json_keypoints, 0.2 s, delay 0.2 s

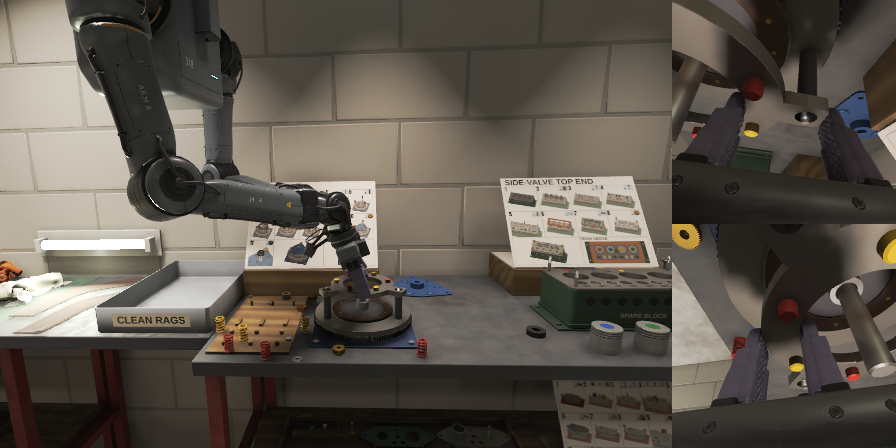R 441 -15 111, 35 0 -94, -4 100 -1, 32. L 438 131 114, 51 1 -86, -2 100 0, 66. Base. Camera 426 -847 419, -6 98 -18, 100 5 -2
{"right": {"points": [399.1, -15.4, 224.1, 441.6, -41.0, 111.8, 439.6, 10.6, 111.2]}, "left": {"points": [376.1, 129.7, 217.1, 437.0, 173.6, 114.1, 438.4, 87.7, 114.1]}, "base": [0.0, 0.0, 0.000]}

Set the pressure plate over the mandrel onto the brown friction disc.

{"right": {"points": [399.3, -12.5, 223.1, 442.0, -33.2, 110.9, 441.4, 8.3, 110.7]}, "left": {"points": [375.2, 127.6, 215.4, 436.1, 165.9, 112.1, 437.1, 89.9, 112.5]}, "base": [-0.1, -0.2, -0.001]}
